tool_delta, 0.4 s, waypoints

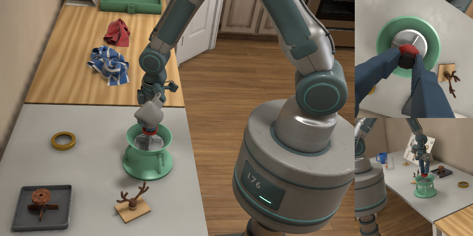R -11 744 911, 1 100 0, 27 0 -96, 26. Base. Camera 920, 6 61 79, 100 -10 0

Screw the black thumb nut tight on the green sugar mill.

R490494500500498615475 B500500500
